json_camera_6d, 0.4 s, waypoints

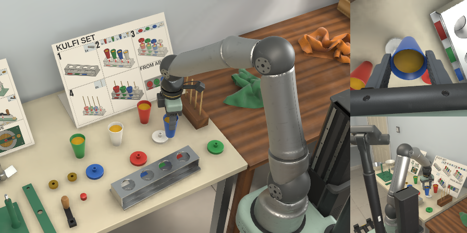R -14 12 1630, -3 69 72, 17 71 -68, 49. Base. Camera 1299, 4 -69 -72
{"arm": {"position": [-0.014, 0.012, 1.630], "rotation": [0.984, -0.103, 0.146, 0.175, 0.715, -0.677], "gripper": 0.049}, "base": [0.000, 0.000, 0.000]}

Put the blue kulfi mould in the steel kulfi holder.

{"arm": {"position": [-0.068, 0.090, 1.514], "rotation": [0.999, 0.009, 0.041, 0.022, 0.716, -0.698], "gripper": 0.039}, "base": [0.000, 0.000, 0.000]}
